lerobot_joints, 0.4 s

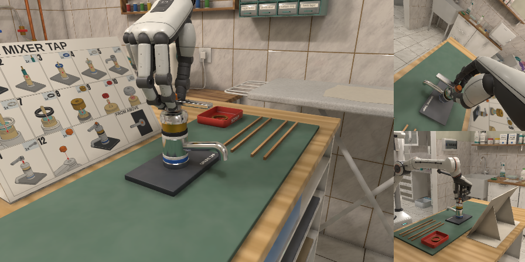R joints -21 36 53 2 108 -119, 603 357 163, -3 -1 -100, -28 96 0, 23, tips 22 43 176, 34 88 178, 9 87 177, -14 61 80, -31 59 72. Torso joints 367. Camera 181 697 296, 68 -65 -35, -69 -72 -2
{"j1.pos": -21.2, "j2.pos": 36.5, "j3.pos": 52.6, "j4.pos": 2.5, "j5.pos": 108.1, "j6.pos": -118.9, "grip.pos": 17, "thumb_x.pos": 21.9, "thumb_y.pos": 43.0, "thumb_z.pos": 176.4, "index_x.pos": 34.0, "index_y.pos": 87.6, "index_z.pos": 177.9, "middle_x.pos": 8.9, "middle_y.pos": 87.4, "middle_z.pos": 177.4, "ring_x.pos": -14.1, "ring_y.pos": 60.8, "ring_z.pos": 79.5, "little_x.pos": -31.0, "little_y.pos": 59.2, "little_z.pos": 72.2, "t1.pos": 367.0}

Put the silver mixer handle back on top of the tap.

{"j1.pos": -21.3, "j2.pos": 35.5, "j3.pos": 52.4, "j4.pos": 2.3, "j5.pos": 108.0, "j6.pos": -117.7, "grip.pos": 22, "thumb_x.pos": 21.9, "thumb_y.pos": 40.5, "thumb_z.pos": 176.6, "index_x.pos": 34.1, "index_y.pos": 92.2, "index_z.pos": 178.2, "middle_x.pos": 9.2, "middle_y.pos": 92.0, "middle_z.pos": 177.7, "ring_x.pos": -14.3, "ring_y.pos": 60.6, "ring_z.pos": 79.6, "little_x.pos": -30.4, "little_y.pos": 59.2, "little_z.pos": 72.2, "t1.pos": 367.0}
